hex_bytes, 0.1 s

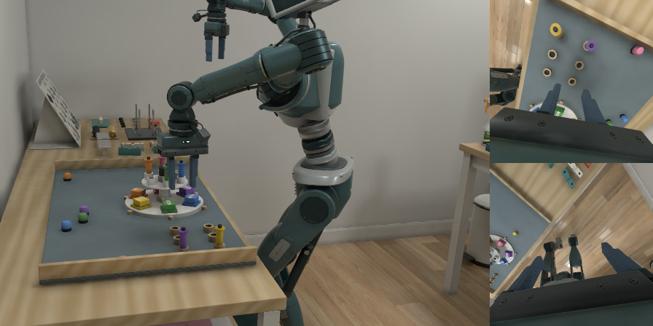R -99 169 1989, 0 100 0, 31 0 95, 110. L -132 404 1247, 0 100 0, -91 0 -42, 40. Base. Camera 557, 1 27 96, 100 -4 0

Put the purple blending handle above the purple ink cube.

80080080080080080000091085F85380580F7ACA1D800800800
